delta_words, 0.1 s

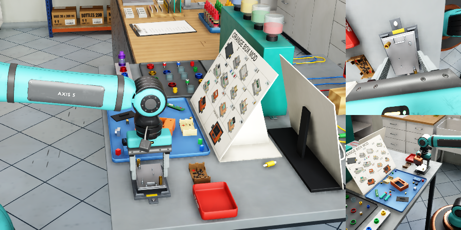R -56 720 1083, 0 100 0, -99 0 -17, 73. Camera 756, 0 45 89, 100 -1 0

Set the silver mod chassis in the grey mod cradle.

R down 7 close 10
